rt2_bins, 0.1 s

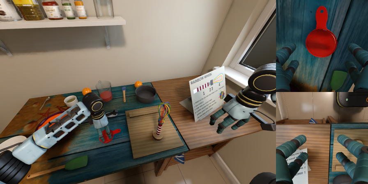R 284 -408 1020, 0 0 -100, -1 100 0, 53, tips 19 -35 131, 19 35 131, -19 35 131, -19 -35 131. L 473 95 858, 0 0 -100, -98 -22 0, 90, tips 18 53 131, 19 -53 131, -19 -53 131, -19 53 131. Base. Camera 135 -21 1390, 74 -17 -65, -22 -97 0

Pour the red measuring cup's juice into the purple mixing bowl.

0 128 128 128 128 128 128 131 128 128 128 128 128 128 128 128 128 128 128 128 128 128 124 128 128 128 48 128 128 128 128 128 128 128 128 128 128 128 128 128 128 128
